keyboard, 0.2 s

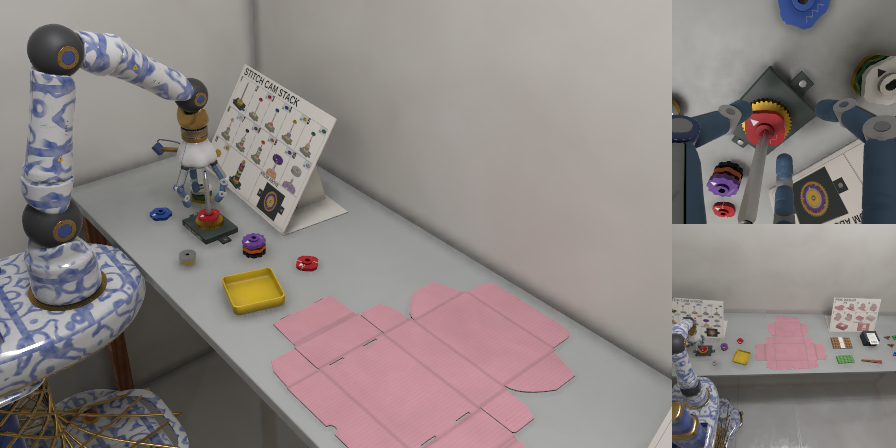R -305 861 1462, 0 100 -1, 59 0 81, 66, tips 0 -41 146, 35 20 147, -35 21 147. Base. Camera 1719, 1 54 84, 100 -2 0

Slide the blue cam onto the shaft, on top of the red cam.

> a34 f9 w17 x1
